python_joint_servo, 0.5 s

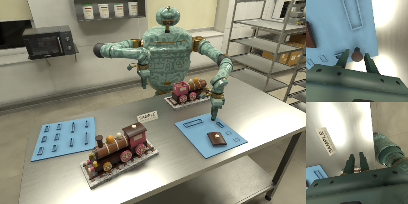R joints 113 48 -95 120 -117 109 107, 435 -193 149, 0 -1 -100, -94 -34 0, 16. L joints 94 23 -87 55 117 -104 -35, 648 209 49, 1 0 -100, -99 17 -1, 46. Torso joints 255. Base. Camera 1574 -209 719, -85 6 -52, 7 100 -1
right.servo_j([1.974, 0.844, -1.660, 2.099, -2.036, 1.898, 1.861])
right.gripper.move(0.016)
left.servo_j([1.648, 0.400, -1.524, 0.959, 2.043, -1.815, -0.610])
left.gripper.move(0.046)
torso.move(0.255)
base.move(0.000, 0.000, 0.000)

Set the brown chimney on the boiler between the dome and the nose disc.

left.servo_j([1.644, 0.398, -1.524, 0.956, 2.040, -1.811, -0.612])
left.gripper.move(0.027)
